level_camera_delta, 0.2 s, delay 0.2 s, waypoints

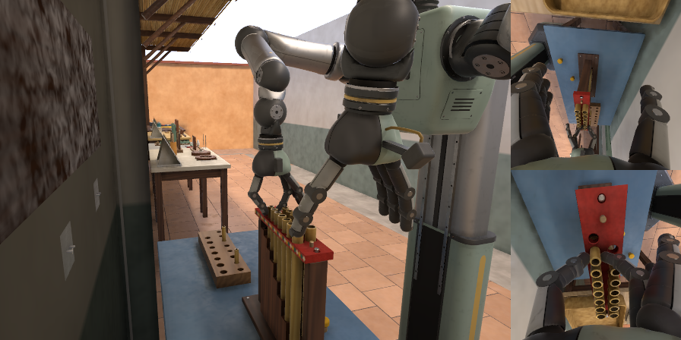R 41 253 786, 3 100 0, 95 -2 30, 13, tips 0 -17 145, 23 88 140, 0 14 146, -23 82 143. L 127 151 425, -4 99 16, -95 1 -30, 126, tips 0 76 145, 23 -74 147, 0 -74 147, -23 -74 147. Base. Camera 567, 0 20 98, 100 0 0

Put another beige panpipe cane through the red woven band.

R500496499500499500501t500500500i500500500m500501500r500500500 L500500500 B500500500
